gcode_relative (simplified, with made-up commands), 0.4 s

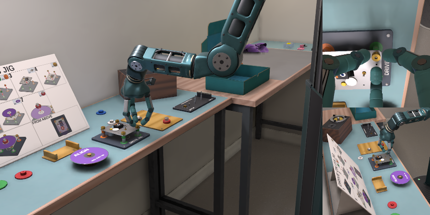R 472 -172 60, 0 0 -100, -44 90 0, 22, tips 0 -19 153, 17 10 153, -17 10 152. Base. Camera 287 1090 543, 8 -94 -32, -100 -7 -3

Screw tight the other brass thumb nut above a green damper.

G91 G1 X-0.3 Y0.1 Z9.8 A-0.1 B0.0 C0.2 S21.6
